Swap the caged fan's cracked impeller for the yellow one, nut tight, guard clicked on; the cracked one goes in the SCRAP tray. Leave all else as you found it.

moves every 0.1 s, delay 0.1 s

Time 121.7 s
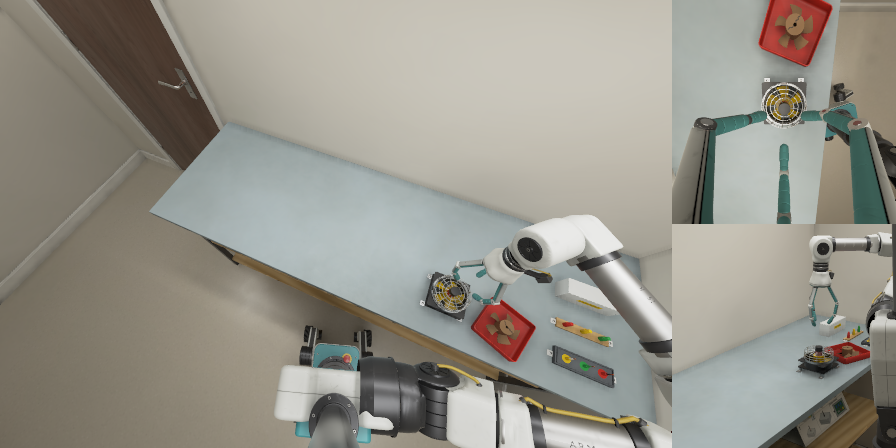C563 R599677293500600500420500440059t500463700i531518699m469518699e636608213

done
